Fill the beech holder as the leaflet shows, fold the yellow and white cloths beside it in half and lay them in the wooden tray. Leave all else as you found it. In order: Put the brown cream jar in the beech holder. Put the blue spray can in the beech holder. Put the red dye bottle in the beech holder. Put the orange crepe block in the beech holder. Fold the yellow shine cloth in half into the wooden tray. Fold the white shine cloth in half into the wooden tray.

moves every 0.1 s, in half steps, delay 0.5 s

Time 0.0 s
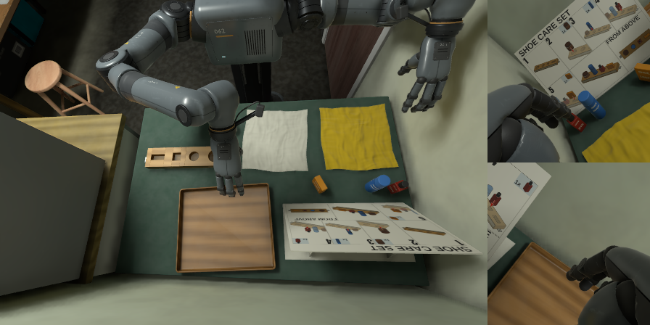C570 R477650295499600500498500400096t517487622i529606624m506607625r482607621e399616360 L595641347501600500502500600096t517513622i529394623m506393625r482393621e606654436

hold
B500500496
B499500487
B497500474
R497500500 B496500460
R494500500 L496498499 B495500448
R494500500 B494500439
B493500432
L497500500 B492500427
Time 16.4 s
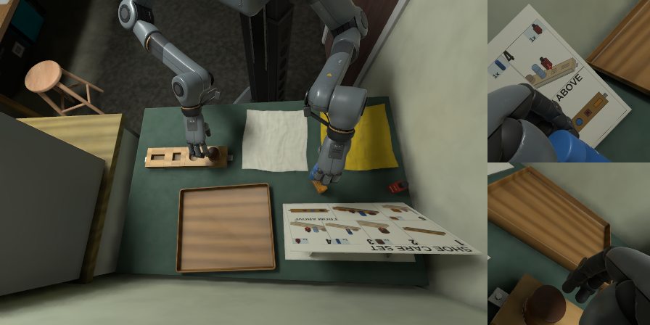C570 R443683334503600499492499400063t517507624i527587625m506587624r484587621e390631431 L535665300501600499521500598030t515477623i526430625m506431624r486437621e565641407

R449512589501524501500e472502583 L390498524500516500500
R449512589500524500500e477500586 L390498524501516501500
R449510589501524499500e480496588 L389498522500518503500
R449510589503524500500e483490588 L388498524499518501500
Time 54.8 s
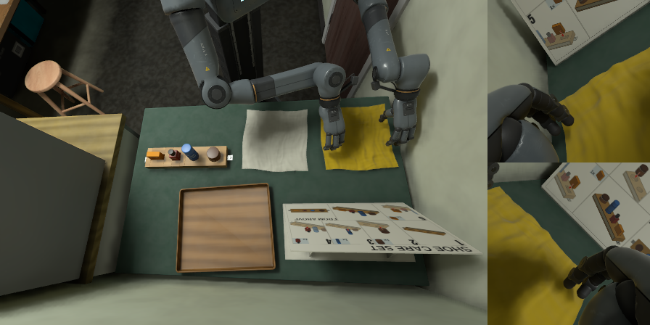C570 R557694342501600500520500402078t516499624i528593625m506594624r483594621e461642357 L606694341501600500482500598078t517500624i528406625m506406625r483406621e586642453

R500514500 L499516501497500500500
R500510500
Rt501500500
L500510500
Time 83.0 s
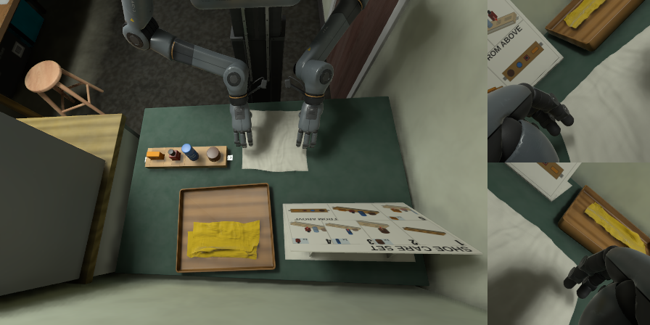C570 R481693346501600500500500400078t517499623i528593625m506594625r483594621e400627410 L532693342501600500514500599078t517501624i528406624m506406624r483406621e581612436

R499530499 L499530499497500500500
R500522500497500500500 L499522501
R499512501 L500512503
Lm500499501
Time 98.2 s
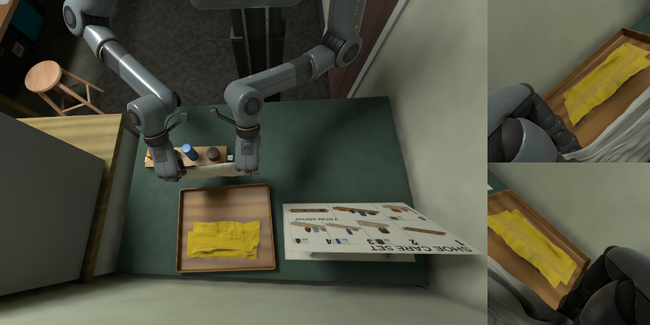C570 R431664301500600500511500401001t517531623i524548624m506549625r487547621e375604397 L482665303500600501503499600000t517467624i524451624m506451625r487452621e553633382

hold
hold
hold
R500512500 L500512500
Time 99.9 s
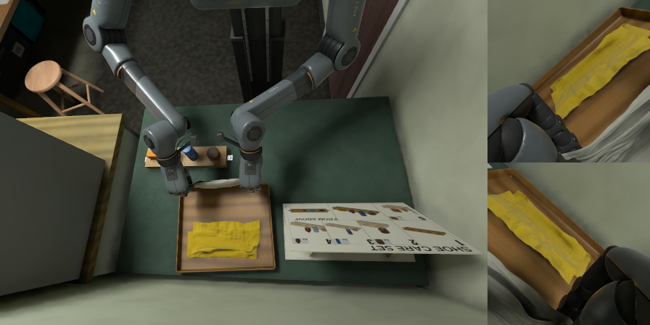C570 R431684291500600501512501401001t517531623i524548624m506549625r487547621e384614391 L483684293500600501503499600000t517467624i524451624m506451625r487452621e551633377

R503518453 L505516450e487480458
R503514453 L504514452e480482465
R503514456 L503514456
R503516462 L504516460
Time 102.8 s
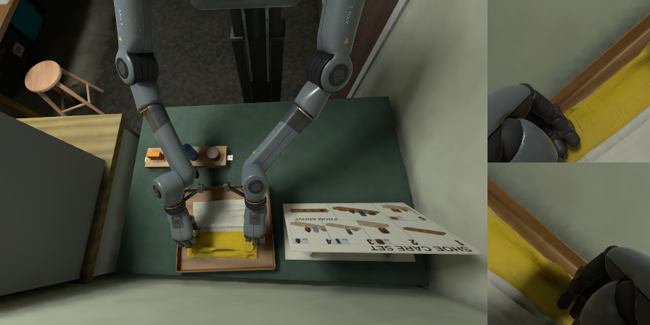C570 R434699255502599485512485402018t517529624i525564625m506564625r486564621e411618364 L484698256500599485503515599019t517471623i525436624m506436625r486435621e538621352

R486426577t500484500i502516500m500516500r499511500e424484566 L528428573t500517500i502484500m500484500r499484500e572514543
R486432583t500482500i502517500m500517500r499513500e430480569 L528434581t500518500i502483500m500483500r498483500e564512549
R486440580t500482500i502517500m500517500r499516500e441476563 L527442577t500518500i502483500m500483500r498483500e554510548
R488448568t500484500i501515500m500515500r498518500 L523450566t500514500i501487500m500486500r499486500
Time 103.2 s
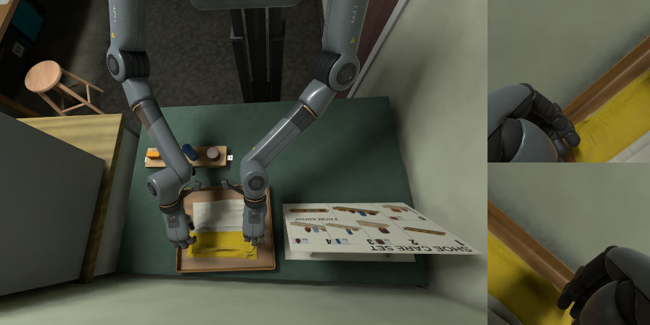C570 R434689255502599485512485402019t517529624i525564625m506565625r486565621e402616367 L484688257500599484503516599020t517471623i525435624m506435625r486435621e545622353

R492462550r499513499 L517464546
R493476531r499507499 L512476531r500497500
R496490516 L506490514i500499500
hold
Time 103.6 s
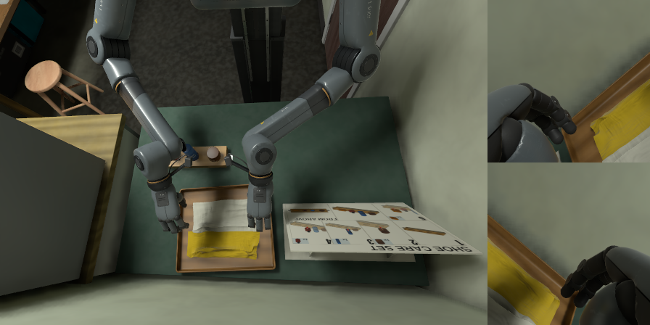C570 R431672270502599484512484402055t517512624i527583625m506583625r485579622e387613381 L490672271500599484503516599058t517490624i527416625m506416625r484416621e560625362

hold
hold
hold
hold
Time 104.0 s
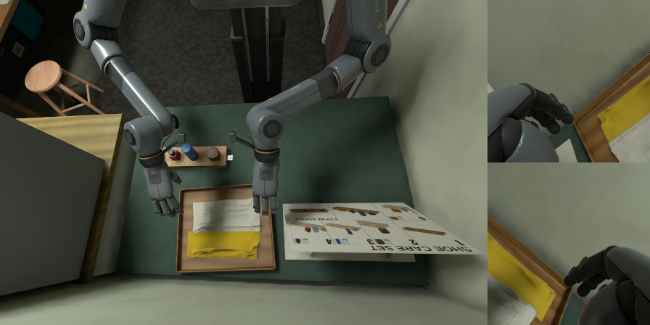C570 R429663282502599484512484402085t517496624i528597625m506598625r483597621e379609390 L494664282500599484503516599085t516504624i528403625m506402625r483402621e567626369

hold
hold
hold
hold
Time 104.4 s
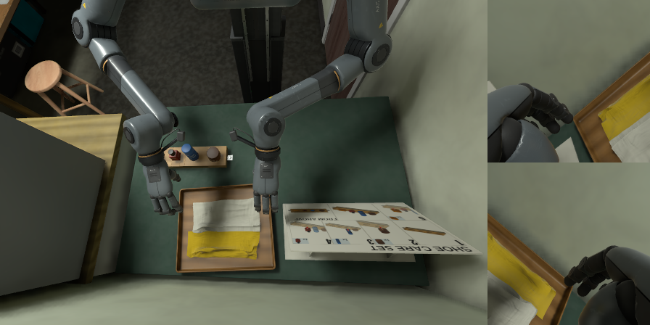C570 R429663282502599485512485402086t517495624i528598625m506598625r483597621e379608391 L494663282500599484503516599085t516504624i528403625m506402625r483402621e567626369

hold
hold
hold
hold
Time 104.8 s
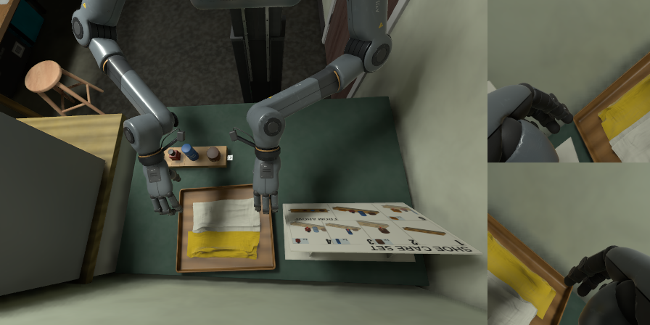C570 R429663283502599485512485402086t517495624i528598625m506598625r483597621e379608391 L494663282500599484503516599085t516504624i528403625m506402625r483402621e567626369

hold
hold
hold
hold
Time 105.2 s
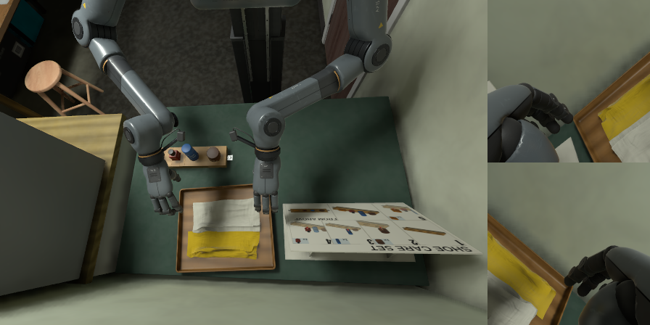C570 R429663282502599485512485402086t517495624i528598625m506598625r483597621e379608391 L494663282500599484503516599085t516504624i528403625m506402625r483402621e567626369

done
